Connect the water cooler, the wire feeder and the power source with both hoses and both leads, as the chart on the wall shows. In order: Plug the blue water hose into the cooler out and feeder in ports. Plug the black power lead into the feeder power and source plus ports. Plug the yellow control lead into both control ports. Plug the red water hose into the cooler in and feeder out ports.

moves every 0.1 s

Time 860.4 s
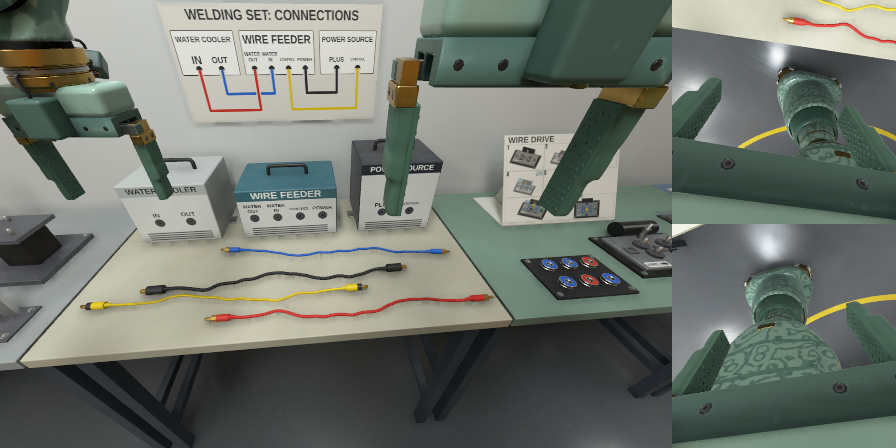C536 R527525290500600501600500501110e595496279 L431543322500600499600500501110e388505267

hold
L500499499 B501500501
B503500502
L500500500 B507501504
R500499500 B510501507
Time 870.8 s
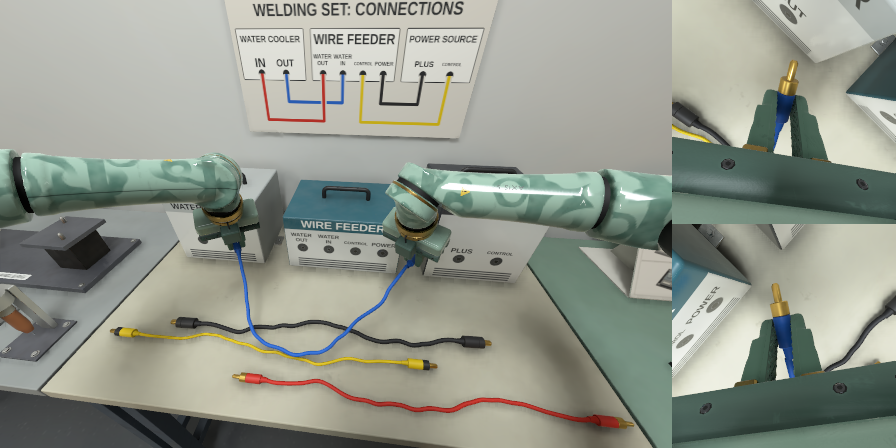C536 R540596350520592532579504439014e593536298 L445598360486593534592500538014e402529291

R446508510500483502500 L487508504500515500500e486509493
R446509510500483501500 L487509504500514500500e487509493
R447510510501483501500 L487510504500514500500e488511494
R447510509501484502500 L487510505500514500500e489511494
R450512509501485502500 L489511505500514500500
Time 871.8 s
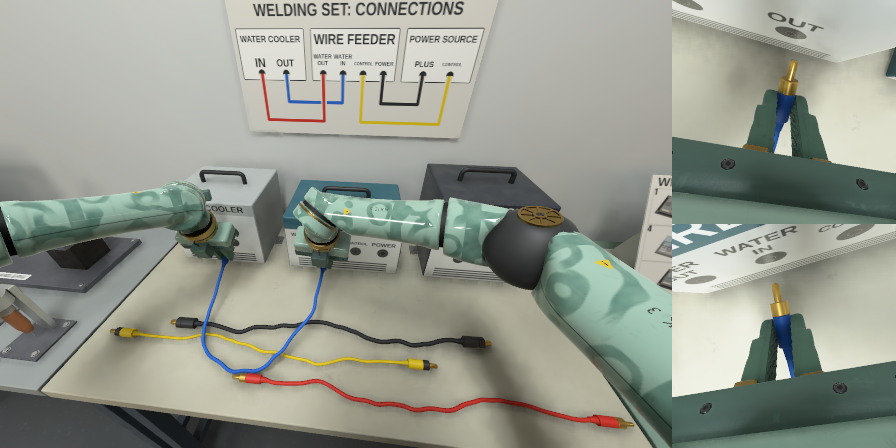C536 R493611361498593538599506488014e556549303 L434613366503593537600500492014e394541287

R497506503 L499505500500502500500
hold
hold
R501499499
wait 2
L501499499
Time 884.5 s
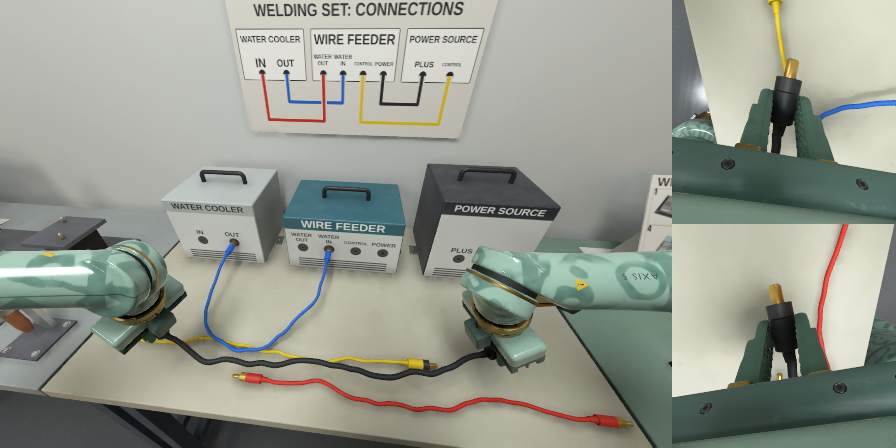C536 R571608305536593510524501403022e620541280 L421609313470593524546492589021e377532268

R500483495499483499500 L534482494502516499500
R501488508499483500500 L546487506503517499500
R502490514499482501500 L553489512503518498500
R502490517500482500500 L556490514503518496500
R502490517501482500500 L556489514503518496500
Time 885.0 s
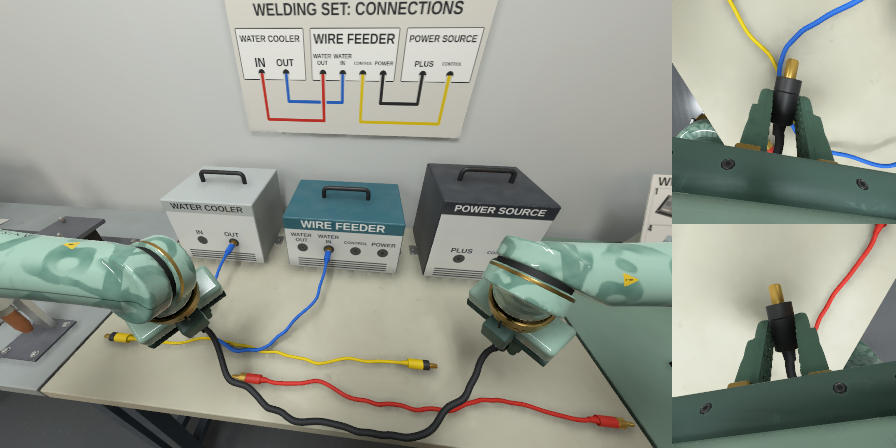C536 R571601308532593520555500416022e622535276 L444602315483592536571486569021e387528279

R501490517500482501500 L556489515503518496500
R501490517500482501500 L556490515502518496500
R502492518500483500500 L556491516502518496500
R502494520501484500500 L554493517502517496500
R502498523501485501500 L552498521502515496500
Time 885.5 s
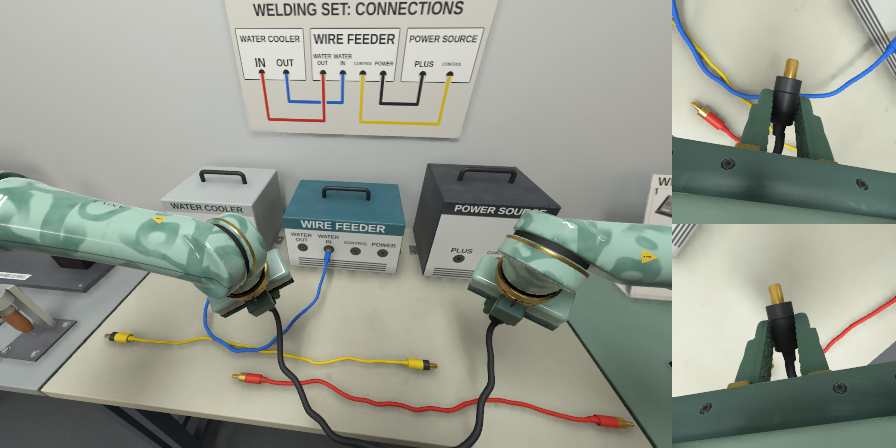C536 R572596318523593530579500439022e625533272 L474597323501591542588479542021e404527292

R502502526500487501500 L551502525502513496500
R502506528500488500500 L550505528501512496500
R502507529500489500500 L548506529501511496500
R503507528500489500500 L547507530501511497500
R503507528501488500500 L548507529501511497500
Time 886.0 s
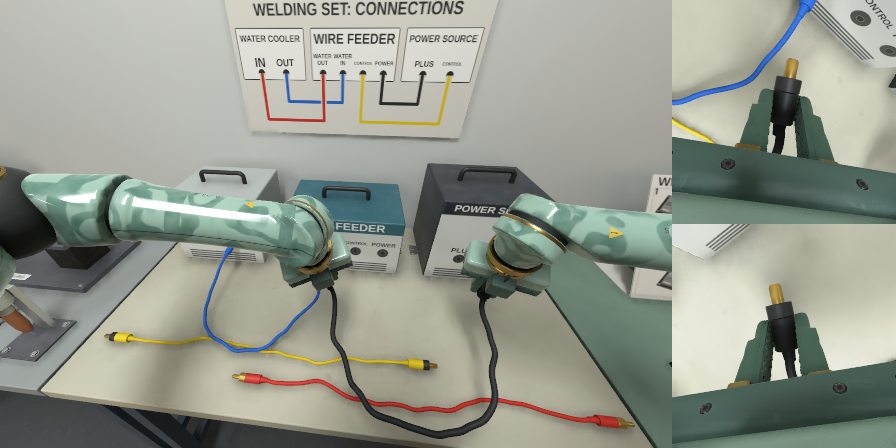C536 R574599334516593533591499459022e624535274 L501600338515590541594474521021e423535301

R503507529501489501500 L548507529501511496500
R502507528501489501500 L547507529501511496500
R502509526500489500500 L545509527501511497500
R502513524500489500500 L541513523501511497500
R501517519501490500500 L534518518501510497500
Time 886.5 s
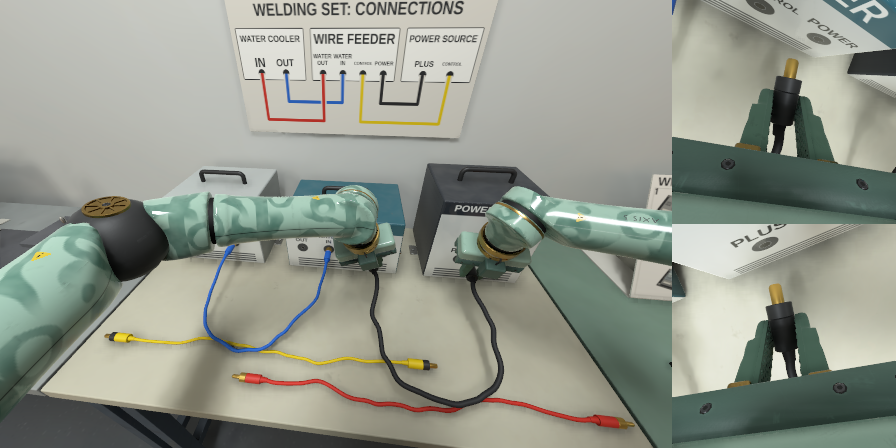C536 R575605349508593536598500479022e621539278 L526606352528588537595469501021e444546303

R501520513501491500500 L526521513501509497500
R500517508500493501500 L517518508501506498500
R499512504500496501500 L509512504500504498500
R499505501500498500500 L503506502500502499500
hold
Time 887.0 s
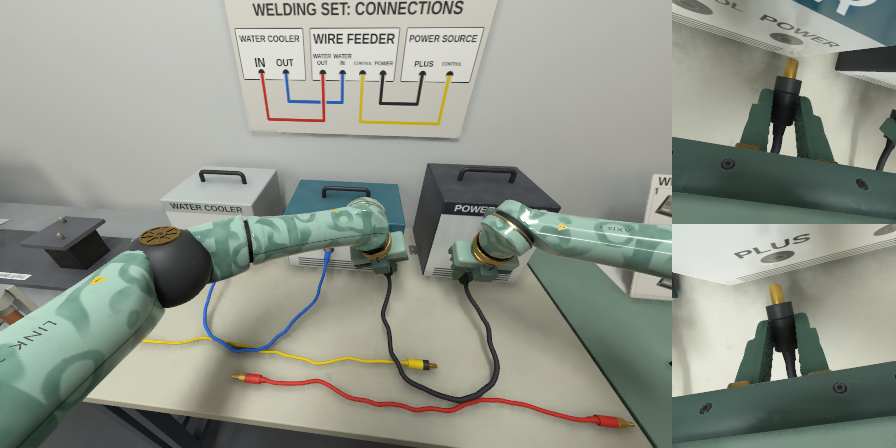C536 R575613353503593537600500490022e620543279 L534613357535587534593466491021e453554302

R500499499
L500499499
R501500500
R503499504 L497499501
R506499508 L493499503501500500500
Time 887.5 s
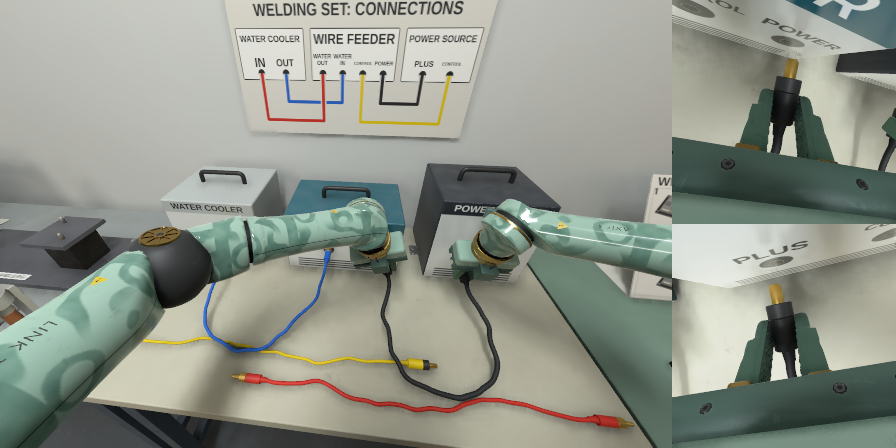C536 R576613355503593537600500490022e619543280 L534613357535587535594466491021e453554302

R506499509 L494499506e496497499
R504499507500499500500 L497499507501500499500
R502499507 L500499507
R501500508 L500500508
R501499509 L500499509
